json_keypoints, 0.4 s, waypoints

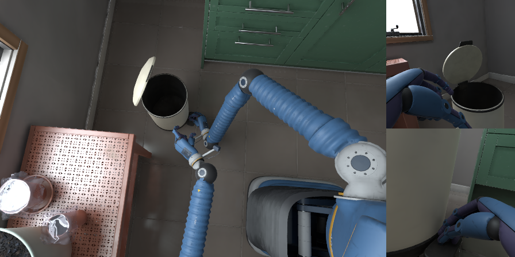R 664 -543 36, 61 -35 -71, -5 -91 40, 0, tips 15 35 144, 23 45 143, 6 45 142, -10 48 137. L 666 -372 462, 9 -71 -70, -90 25 -36, 45, tips 15 1 142, 15 -83 142, 7 -34 80, -8 -31 70. Camera 615 -169 1501, 2 -21 -98, -100 -9 0
{"right": {"points": [590.2, -501.0, 121.3, 664.3, -533.6, 32.1, 663.3, -551.9, 40.2], "thumb": [14.5, 35.3, 143.9], "index": [22.8, 45.4, 142.7], "middle": [5.7, 45.2, 142.0], "ring": [-10.1, 47.7, 136.5]}, "left": {"points": [656.0, -287.8, 546.4, 637.0, -364.3, 450.2, 695.7, -380.6, 473.7], "thumb": [15.0, 1.4, 142.5], "index": [14.9, -83.5, 142.0], "middle": [6.6, -34.2, 80.3], "ring": [-8.4, -31.2, 70.0]}}

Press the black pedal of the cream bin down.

{"right": {"points": [585.3, -500.1, 162.1, 657.5, -507.6, 59.5, 654.0, -576.2, 89.5], "thumb": [14.5, 3.3, 143.1], "index": [24.5, 75.8, 142.7], "middle": [5.7, 76.4, 142.6], "ring": [-10.4, 75.2, 137.9]}, "left": {"points": [656.0, -288.6, 546.0, 636.8, -365.0, 449.8, 695.6, -381.3, 473.2], "thumb": [14.6, 1.6, 142.1], "index": [14.8, -82.8, 142.0], "middle": [6.6, -34.2, 80.6], "ring": [-8.7, -31.4, 69.7]}}
